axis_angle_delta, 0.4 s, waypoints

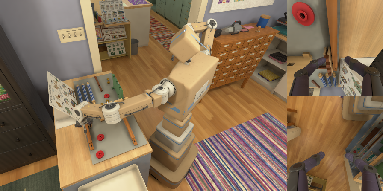R 310 -350 299, 17 0 -99, 0 100 0, 50, tips 0 -34 146, 0 33 147. L 448 587 109, 38 -18 -91, 43 90 0, 45, tips 0 31 146, 0 -31 147. Base. Camera -328 908 1116, 45 -57 -69, -77 -64 3

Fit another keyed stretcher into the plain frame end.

right position: 0.0 0.0 0.0; rotation: -0.50 0.86 -0.13 0.1; gripper: 5.0; thumb: 0.0 -0.1 0.0; index: 0.0 0.0 0.0
left position: 0.0 0.0 0.0; rotation: -0.10 -0.92 0.38 0.1; thumb: 0.0 0.1 0.0; index: 0.0 0.0 -0.1
base: -0.1 0.1 -1.0
